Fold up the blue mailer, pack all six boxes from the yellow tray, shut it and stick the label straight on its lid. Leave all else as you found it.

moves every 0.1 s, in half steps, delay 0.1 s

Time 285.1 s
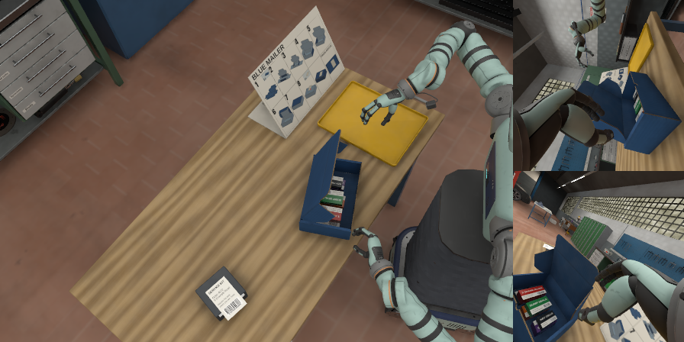C560 R563780444463588469410458488054t513506604i518572606m503572605e640771518 L544811359445568549487551415026t512480604i518441605m503442605e612814270

R464474454511522481500
R461474450511522481500
R457476447513522482500
R455476445513522480500
R455478445513522482500
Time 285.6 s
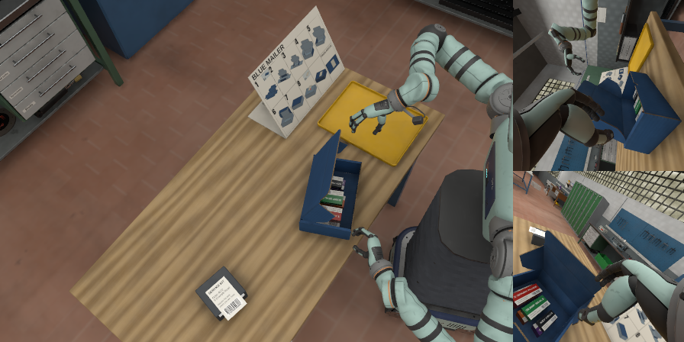C560 R554774433474595484404474506054t513506604i518572606m503572605e611758503 L543811359445568549487551415026t512480604i518441605m503442605e612814270

R455482447512518484500
R457484451510516485500
R460486456508514487500
R465490463505508491500
R470498467503504496500e475502452
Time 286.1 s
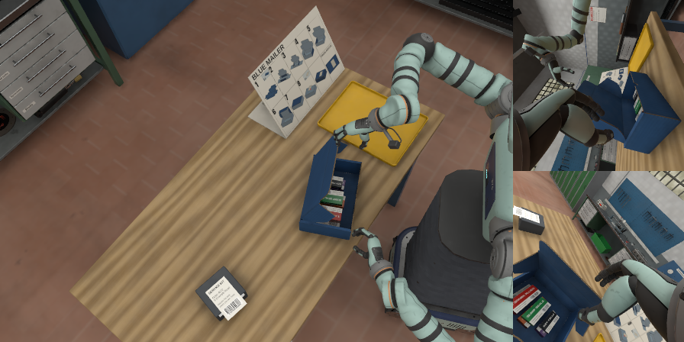C560 R540769417491600500403491522054t513506604i518572606m503572605e595744480 L543811359445568549487551415026t512480604i518441605m503442605e612814270

R475516474e477522466
R479534481e479534477
R482548483498500500500
R488546486
R495530493
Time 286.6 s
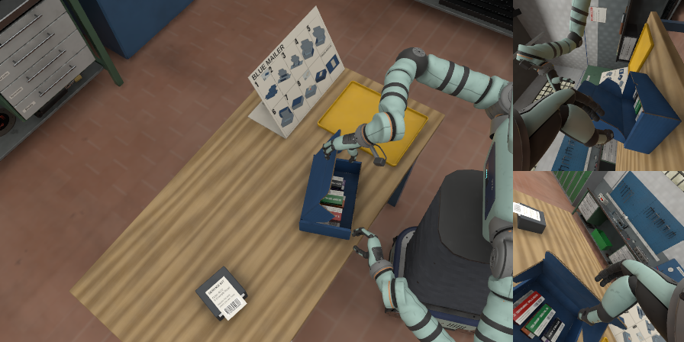C560 R532776410493600502403493524054t513506604i518572606m503572605e589748471 L543811359445568549487551415026t512480604i518441605m503442605e612814270

hold
hold
hold
hold
hold
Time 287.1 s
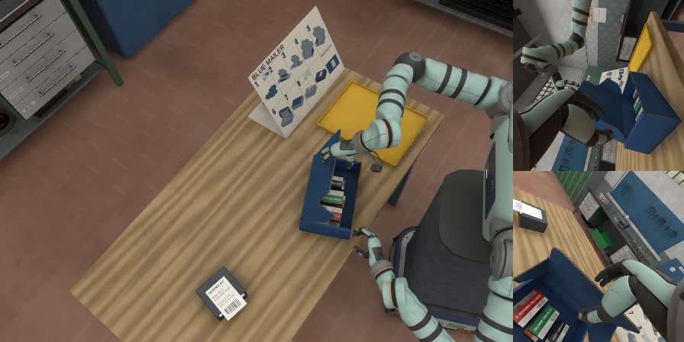C560 R531780409493600501403493524054t513506604i518572606m503572605e588751470 L543811359445568549487551415026t512480604i518441605m503442605e612814270

hold
R503498505
hold
hold
hold
R525504496
